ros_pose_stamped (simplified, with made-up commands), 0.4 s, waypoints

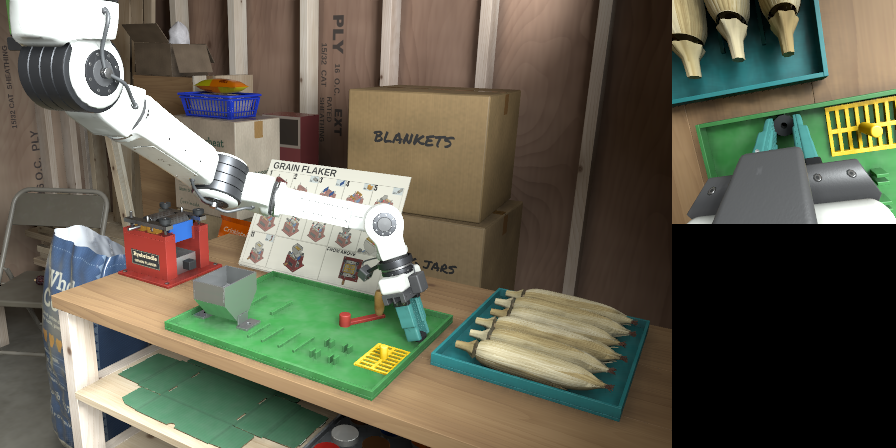R 766 -379 25, 0 -38 -93, -100 1 -1, 26. Base. Camera -237 -798 544, 82 50 -27, 52 -85 2
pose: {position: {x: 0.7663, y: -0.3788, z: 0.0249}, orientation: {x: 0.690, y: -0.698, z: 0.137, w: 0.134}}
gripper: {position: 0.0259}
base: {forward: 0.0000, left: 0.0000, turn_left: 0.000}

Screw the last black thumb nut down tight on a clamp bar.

pose: {position: {x: 0.7667, y: -0.3677, z: 0.0610}, orientation: {x: 0.709, y: -0.679, z: 0.140, w: 0.130}}
gripper: {position: 0.0002}
